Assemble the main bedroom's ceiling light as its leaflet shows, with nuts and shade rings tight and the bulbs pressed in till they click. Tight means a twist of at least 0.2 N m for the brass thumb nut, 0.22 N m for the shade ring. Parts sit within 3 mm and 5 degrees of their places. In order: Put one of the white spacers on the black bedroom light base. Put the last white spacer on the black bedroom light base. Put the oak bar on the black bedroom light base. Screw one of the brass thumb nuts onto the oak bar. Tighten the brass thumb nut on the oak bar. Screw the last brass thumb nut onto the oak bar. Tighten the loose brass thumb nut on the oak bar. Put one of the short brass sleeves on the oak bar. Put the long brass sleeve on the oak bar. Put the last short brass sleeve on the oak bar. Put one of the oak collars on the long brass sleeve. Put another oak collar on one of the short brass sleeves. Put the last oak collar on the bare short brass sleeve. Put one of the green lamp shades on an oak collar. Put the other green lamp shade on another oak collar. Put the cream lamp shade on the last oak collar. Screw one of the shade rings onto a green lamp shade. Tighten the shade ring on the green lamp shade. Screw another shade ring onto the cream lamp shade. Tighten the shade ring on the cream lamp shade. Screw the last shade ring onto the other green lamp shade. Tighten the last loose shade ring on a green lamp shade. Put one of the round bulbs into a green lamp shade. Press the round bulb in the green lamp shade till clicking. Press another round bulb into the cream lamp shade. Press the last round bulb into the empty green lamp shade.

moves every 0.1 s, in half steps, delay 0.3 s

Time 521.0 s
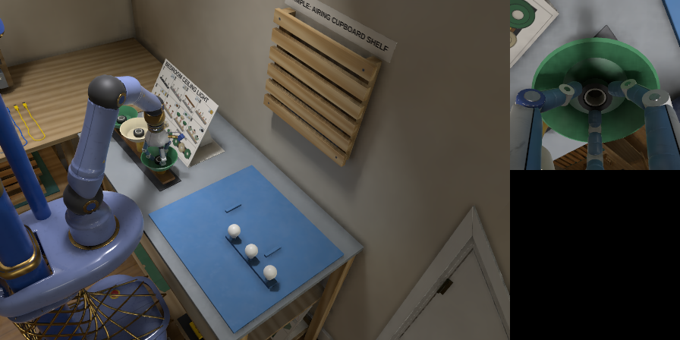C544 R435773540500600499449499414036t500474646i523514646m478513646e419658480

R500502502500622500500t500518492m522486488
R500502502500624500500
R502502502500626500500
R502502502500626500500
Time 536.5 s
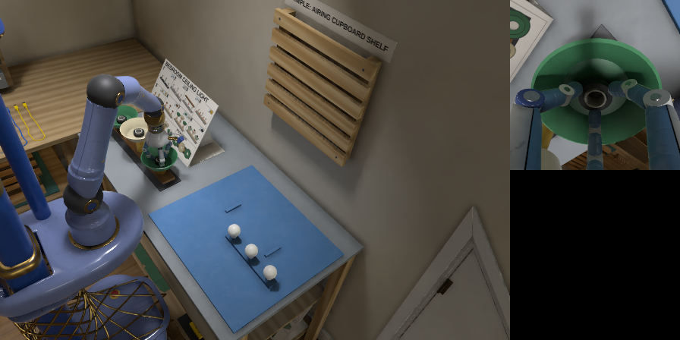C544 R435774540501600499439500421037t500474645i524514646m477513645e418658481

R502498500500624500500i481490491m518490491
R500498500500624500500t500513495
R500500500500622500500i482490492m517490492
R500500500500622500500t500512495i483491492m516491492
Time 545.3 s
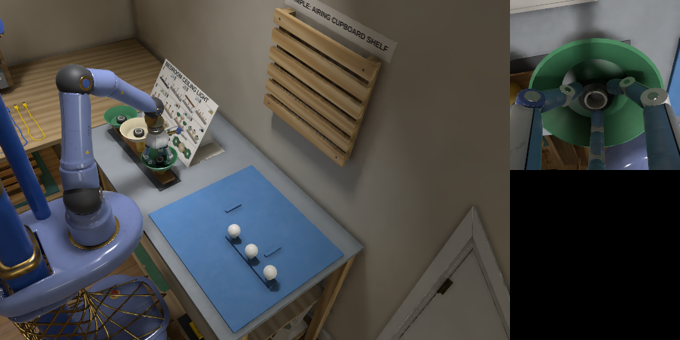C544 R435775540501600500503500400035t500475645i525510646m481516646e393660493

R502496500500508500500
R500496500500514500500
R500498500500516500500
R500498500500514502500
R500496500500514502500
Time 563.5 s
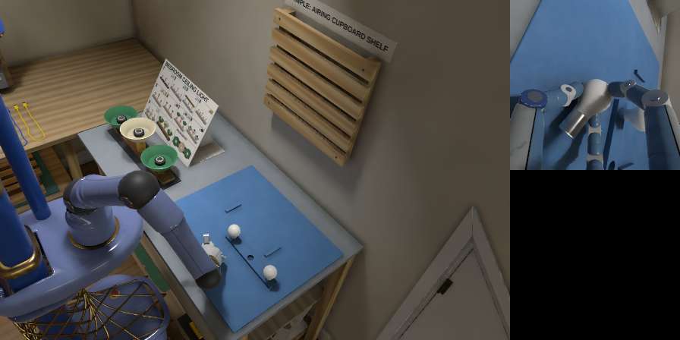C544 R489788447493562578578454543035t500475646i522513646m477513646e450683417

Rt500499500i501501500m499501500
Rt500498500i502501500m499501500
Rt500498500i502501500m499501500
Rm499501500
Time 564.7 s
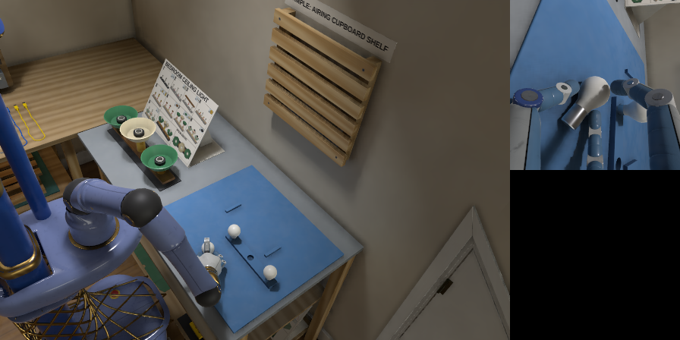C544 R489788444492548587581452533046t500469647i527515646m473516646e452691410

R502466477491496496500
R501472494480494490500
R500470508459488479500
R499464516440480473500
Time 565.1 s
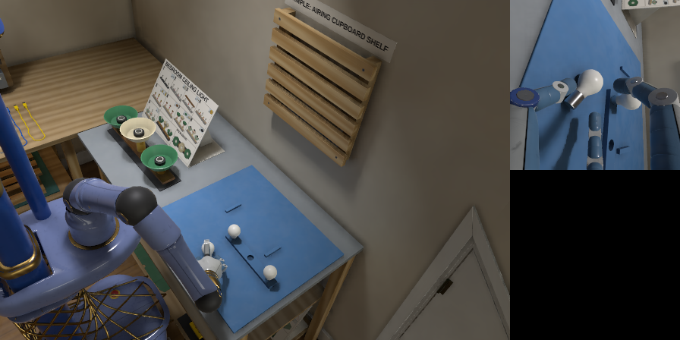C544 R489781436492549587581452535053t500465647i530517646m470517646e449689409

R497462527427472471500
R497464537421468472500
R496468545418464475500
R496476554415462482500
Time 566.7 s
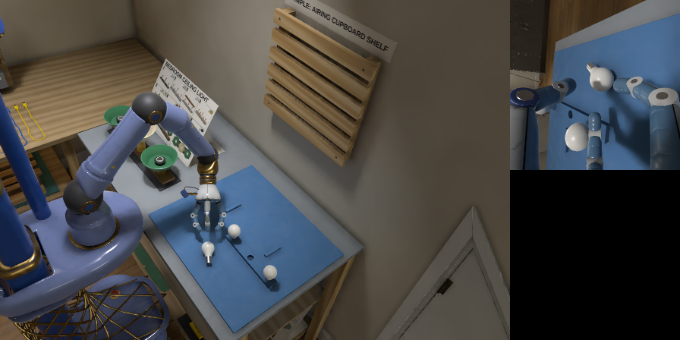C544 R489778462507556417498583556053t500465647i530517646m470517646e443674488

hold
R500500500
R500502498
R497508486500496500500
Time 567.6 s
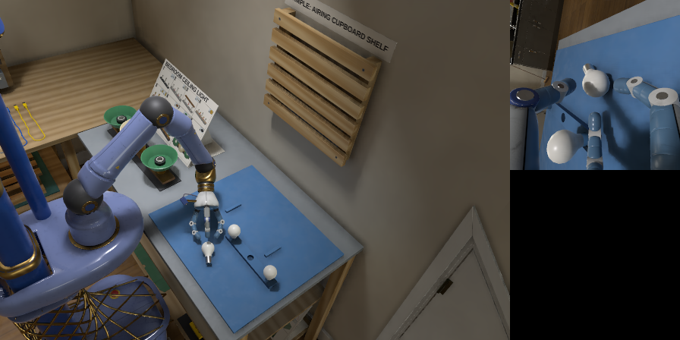C544 R488785458511551415494586551053t500465647i530517646m470517646e447681493

R501508485
hold
hold
Rt500503500i498499500m502499500
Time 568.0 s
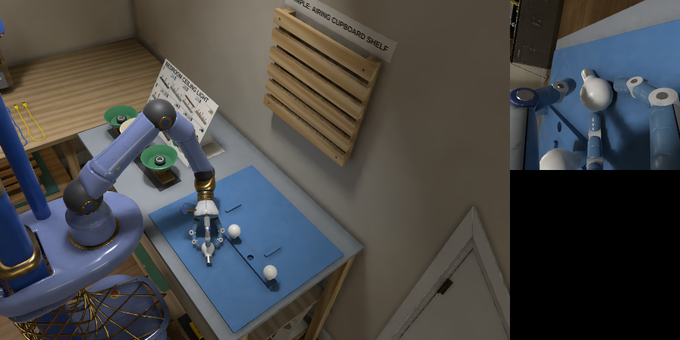C544 R489788452511551415494586550053t500465647i530517646m470517646e449683492

Rt500505500i496498500m504498500
Rt500505500m504498500
Rt500505500i496498500m504498500
Rt500505500i496498500m504498500
Rt500505500i496498500m504498500
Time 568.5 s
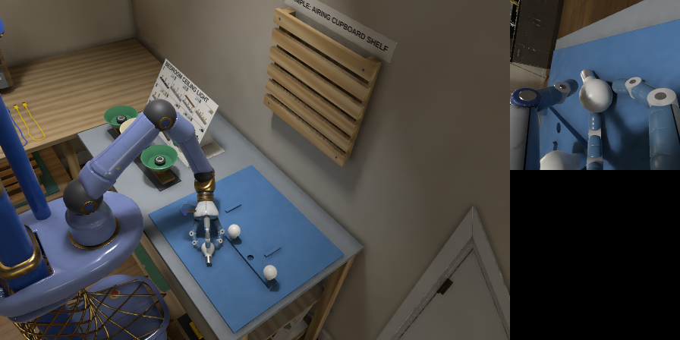C544 R489789452511551415494586551047t500469647i528516646m472516646e450683492

Rt500505500i496498500m504498500
Rt500501500i500499500m501500500
Rt500505498i494496498m506496498
Rt500510495i488493494m513492494
Rt500514494i483491492m517490492
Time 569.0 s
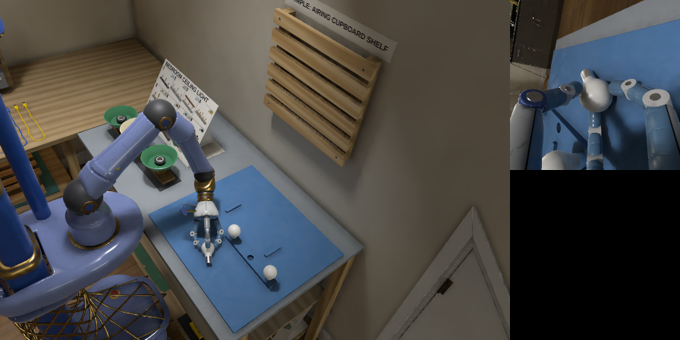C544 R489788452511551415494586551038t500474647i524514647m476514647e450683492

hold
hold
R500494500
R500486500
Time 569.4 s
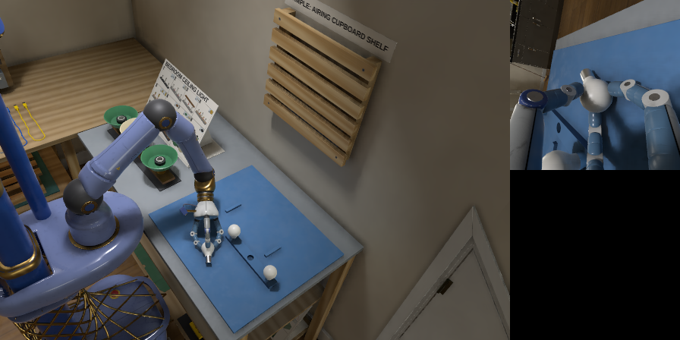C544 R489789452511551415494586551035t500476646i523513646m477513646e450683492

R500480500
R500478500
R500472500
R500470500
R500480500
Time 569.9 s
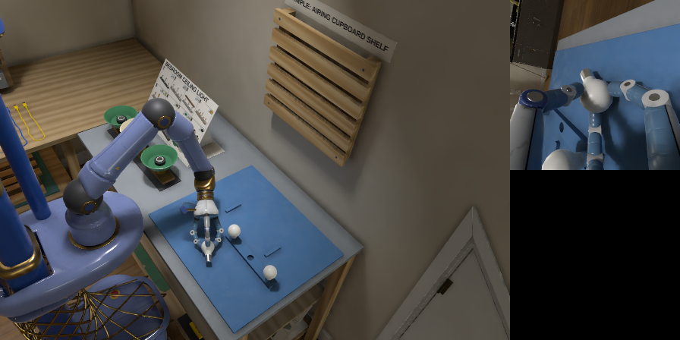C544 R489786452511551415494586551035t500476646i523513646m477513646e448681491

R500492500
hold
hold
R500482500
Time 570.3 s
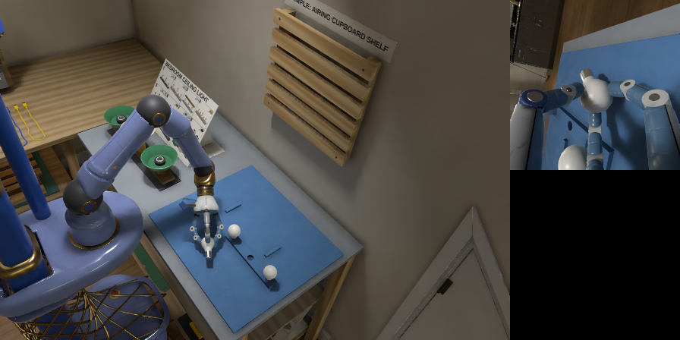C544 R489781452511551415494586551035t500476646i523513646m477513646e446678489

R498462500
R492444510500500502500
R482434524501498506500
R465432551505496513500
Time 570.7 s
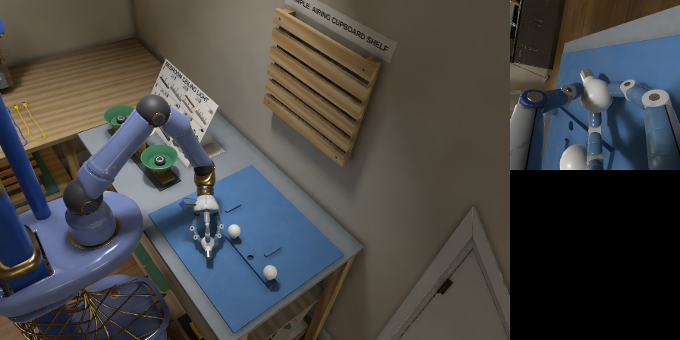C544 R489780452511551415494586551035t500476646i523513646m477513646e445677489

R447434575508494519500
R434442594509490527500
R428448603513484534500
R424456606516482540500
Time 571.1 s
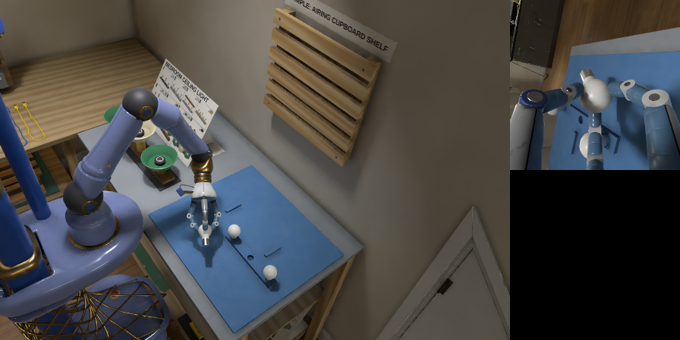C544 R485767458510553416489584552035t500476646i523513646m477513646e437668485

R424460606518480541500
R423464608518476543500
R423468608520476543500
R423470610522474543500
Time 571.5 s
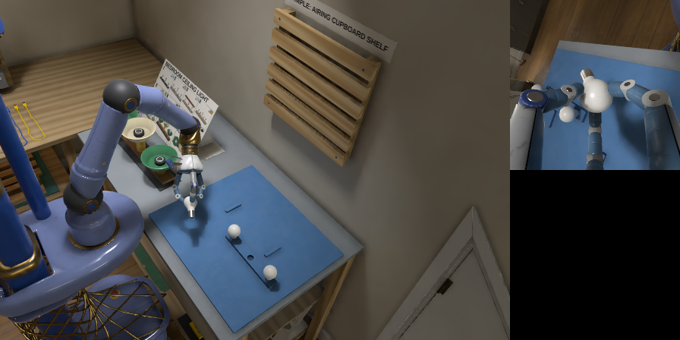C544 R470756479506563423465574558035t500476646i523513646m477513646e426662482

R423472610524474540500
R423474610524472538500
R421476611524472538500
R421478611525470536500
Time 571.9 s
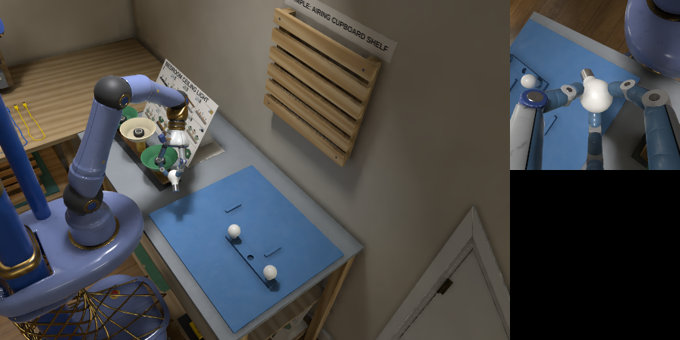C544 R454749502499575433436551558035t500476646i523513646m477513646e421660483

R423480610527470536500
R423482610529468533500
R423484610528468531500
R421486611528468531500
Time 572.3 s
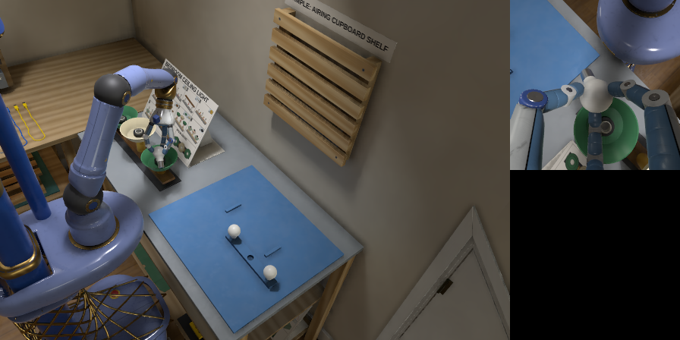C544 R438744525491584446415522548035t500476646i522513646m477513646e420661487

R422486613530468531500
R422488613532466529500
R422492613533466526500
R422494613533466522500
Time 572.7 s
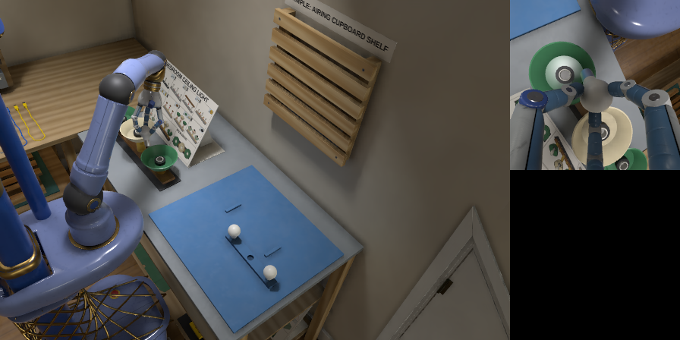C544 R422741549483590460404494527035t500476646i522513646m477513646e421666495

R420496615535468522500t500511495m517491492
R420502613532472518500
R425506608527476515500
R435514596520482510500
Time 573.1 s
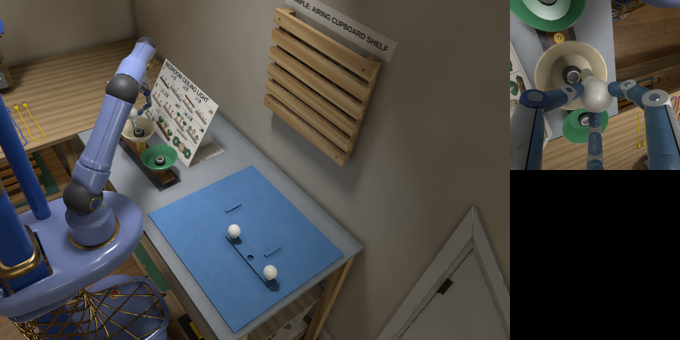C544 R406739573475593475403474499035t500476646i522513646m477513646e421674507

R446524580516488507500
R465542551511494504500
R483556526
R496562511502500502500
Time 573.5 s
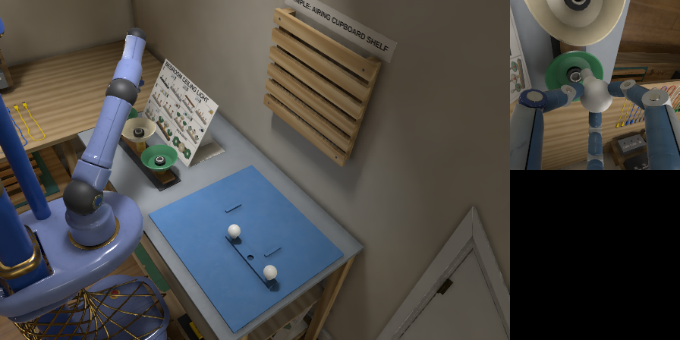C544 R390740595469594486409466476035t500476646i523513646m477513646e413689522

R501556504
R500534502
R500512500
hold
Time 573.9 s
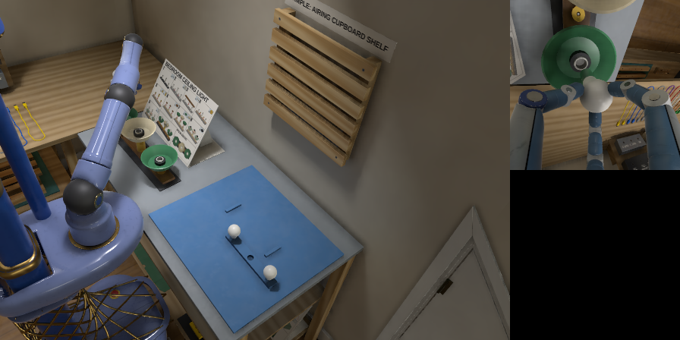C544 R385750602467594489411466471035t500476646i523513646m477513646e410696528

hold
R502510500
R502522500500500502500
R502524500
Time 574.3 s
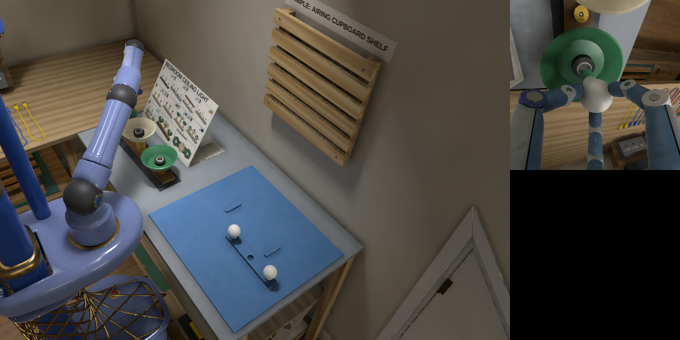C544 R385755602467594489411466471035t500476646i523513646m477513646e412697527

R502520500
R500516498
R500514500
hold
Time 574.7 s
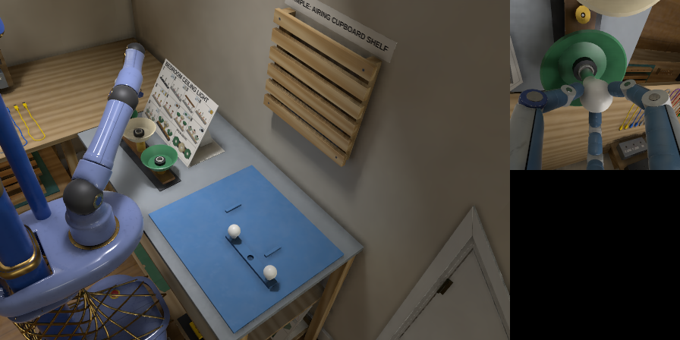C544 R386758602466594489411465471035t500476646i523513646m477513646e413697527

R500502500
hold
hold
Rt500508497i488494495m513493494
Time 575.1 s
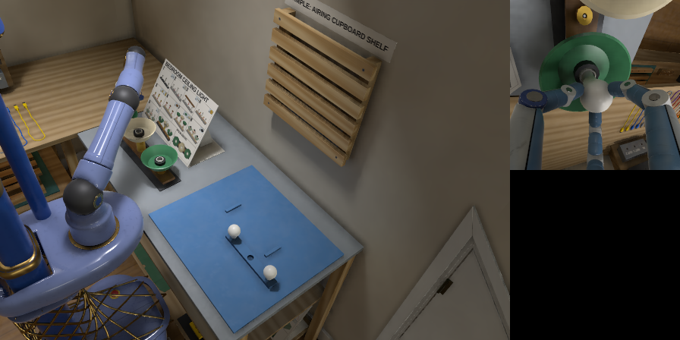C544 R385761602466594489411465471035t500476646i523513646m477513646e413698528

Rt500503499i496498498m505498498
Rt500499500i501500500m499500500
Rt500499500i501501500m499501500
Rt500498500i501501500m499501500
Rt500498500i502501500m498501500
Rt500494500i505503500m495502500
Rt500492500i506503500m494503500
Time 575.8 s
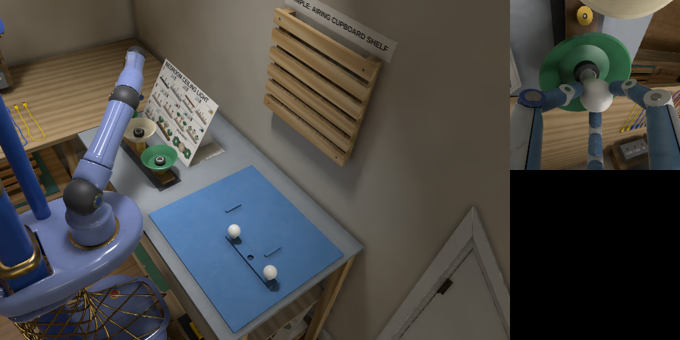C544 R386761602466594490411465471038t500474646i524514646m476514646e413698528

Rt500493500
hold
R500498498500500498500
R496498499504500481500
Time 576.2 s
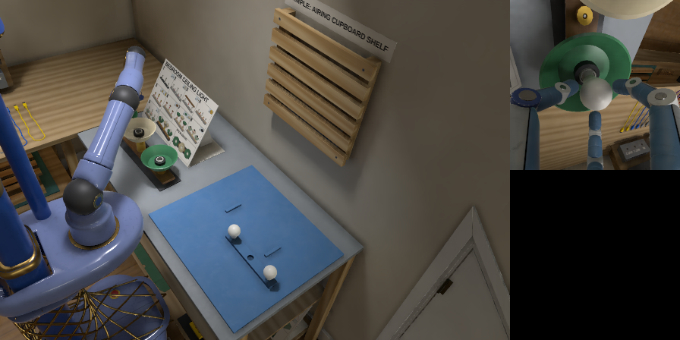C544 R386761602466594490411465471051t500467646i529517646m471517646e413698528

R491498498511500461500
R487498494515500452500
R489498496516500454500t500502500i498499500m502499500
R493498497510500470500t500504500i496498500m504498500
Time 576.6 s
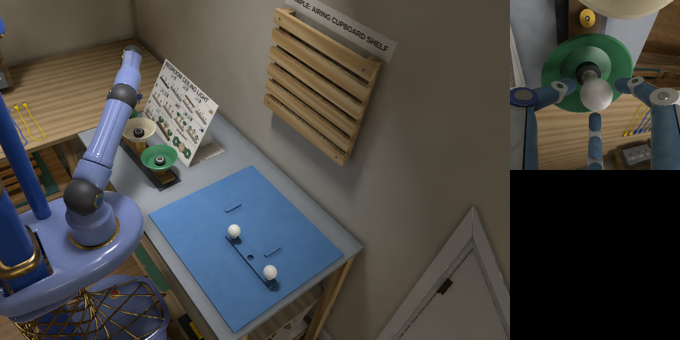C544 R385761602475596491408474471055t500465646i531518646m469518646e412696527

hold
Rt500504500i497498500m504498500
Rt500504500i497498500m504498500
Rt500504500i497498500m504498500
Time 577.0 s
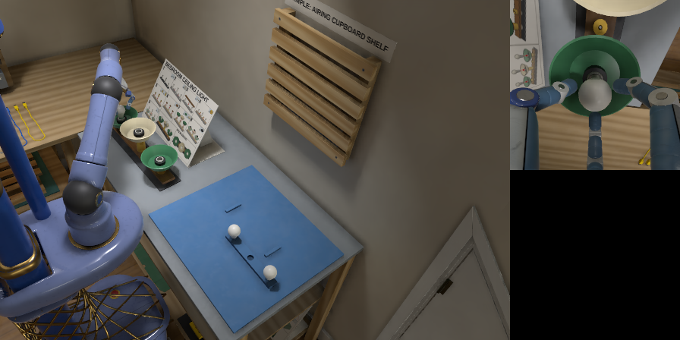C544 R384761602501600500405501469049t500467646i529516646m472517646e403687523

Rt500504500i497498500m504497500
Rt500504500i497498500m504497500
Rt500504500i497498500m504497500
Rt500501500i499500500m499500500
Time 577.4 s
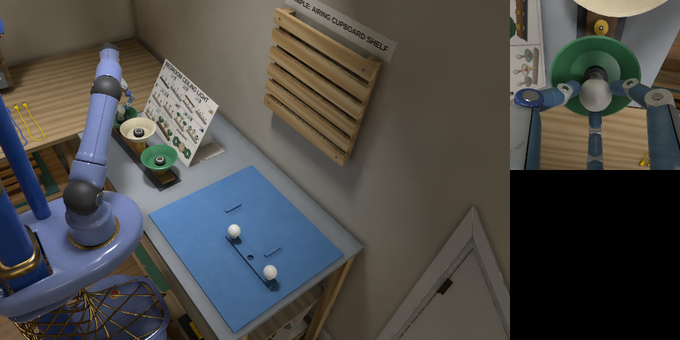C544 R384761602501600500405501469040t500472646i525514646m476514646e402687523

R500500500t500503498i495497498m506496497
Rt500508496i489494495m513493494
Rt500510496i487492494m515492493
Rt500508498i490494496m511494496
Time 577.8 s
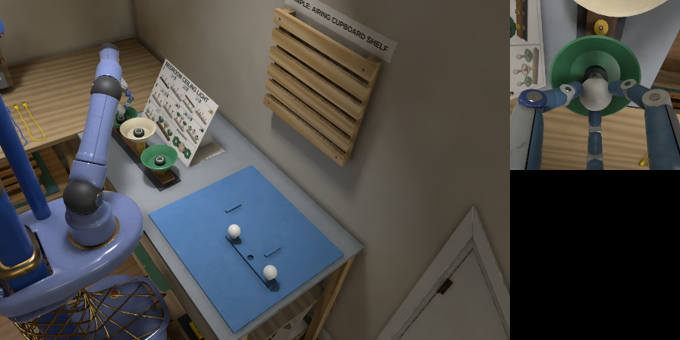C544 R384761602501600500405501469037t500474646i524514646m477513647e402687523

Rt500507498
hold
hold
R500510500
R500518500t500508497i489495496m511493495
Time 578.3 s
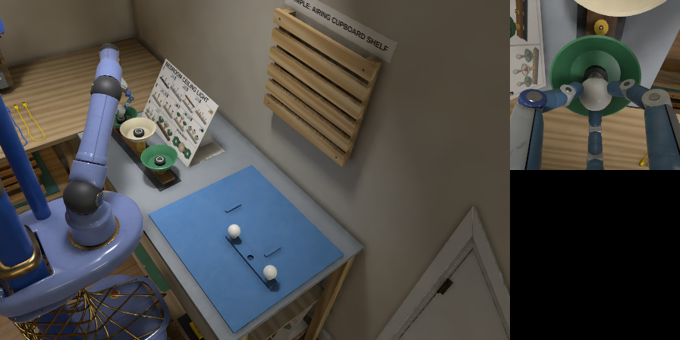C544 R384761602501600500405501469034t500475646i523512646m479512646e402687523

R500524500t500509497i488494496m512492495
R502528500t500510496i486493495m514491494
R502526500t500511496i485492494m516491493
R502524500t500512495i484491493m517490492
R502514500
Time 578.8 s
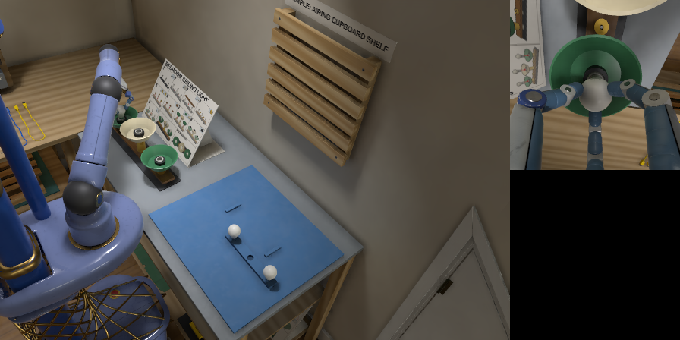C544 R384761602501600501405501469034t500476645i522513645m479512646e402687523

R502504500t500512496
R502496500
R502490500
R502490500
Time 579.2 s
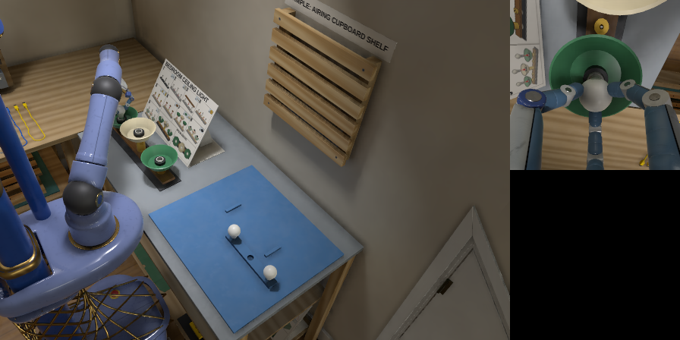C544 R384762602501600500405501469033t500476645i522513645m479512646e402687523

hold
R500492498
hold
Rt500509496i488493495m512492494
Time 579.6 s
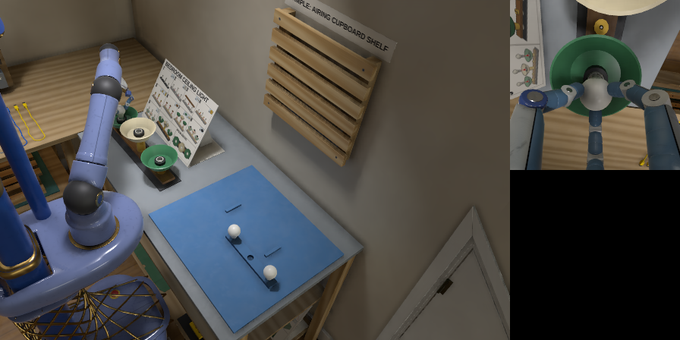C544 R384761602501600500405501469033t500476646i522513645m479513646e402687523

R502496500t500503499i496498499m504498499
R502494500t500499500i501501500m499501500
R502478498i501501500
R503460495t500500499i500499500m500499500
R515456481t500498500i502501500m498501500
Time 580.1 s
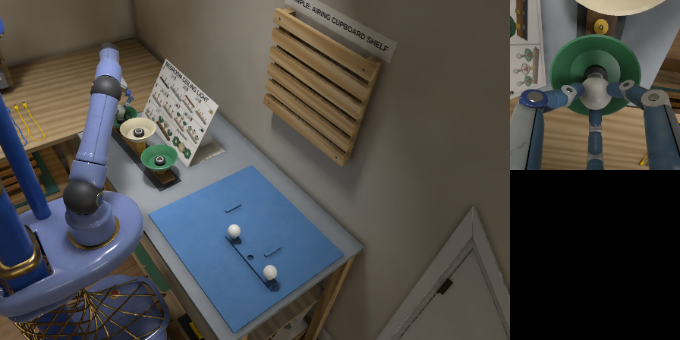C544 R384760602501600500405501469032t500476646i522513646m479513646e402687523

R532460465498504500500t500491501i508504501m492504501
R558468440498508500500t500489501i509505500m491505500
R574476421500512500500i506503501
R586482406500516500500i503502500m496502500
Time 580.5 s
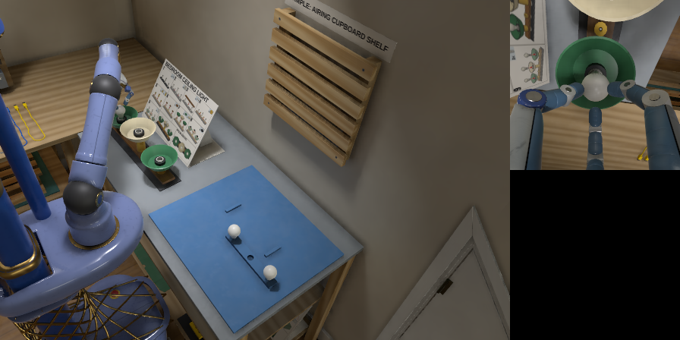C544 R385754600501600500405501470034t500476645i523513646m478513646e403684521

R591488401498520498500t500498500
R595492399498524498500
R595496399498524500500
R597498398498526500500
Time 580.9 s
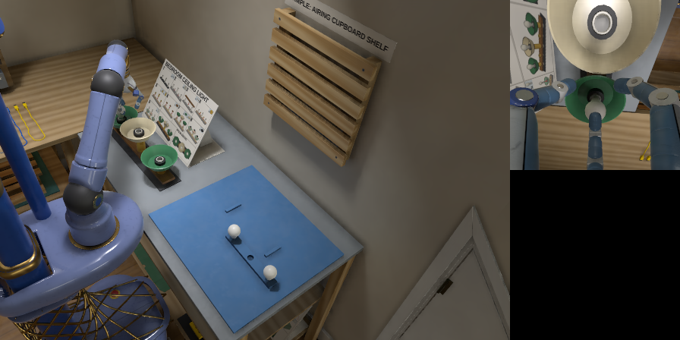C544 R399748585501600501403501478054t500465646i530518646m470518646e410670506

R597498398496526501500
R593500399496526501500
R595502399498526500500
R597504398498526500500
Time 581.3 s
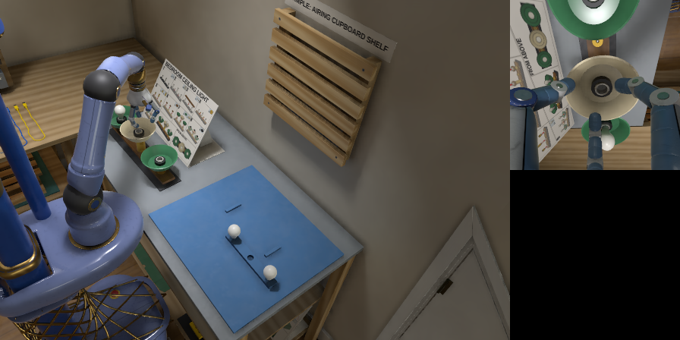C544 R419747564501600501400501495055t500464646i531518646m469518647e413659486

R595504400498524498500
R593506401498524498500
R593508401498526498500
R595508399498526500500
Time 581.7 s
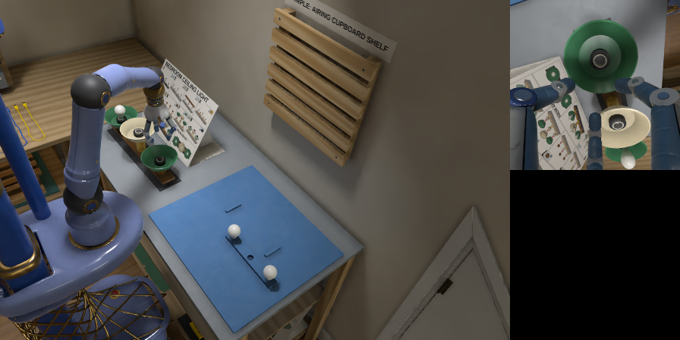C544 R438748543500600500401500514055t500464646i531518646m469518647e410654473

R595508399498526500500
R595510400498526498500
R593514401498526498500
R595514400498524498500
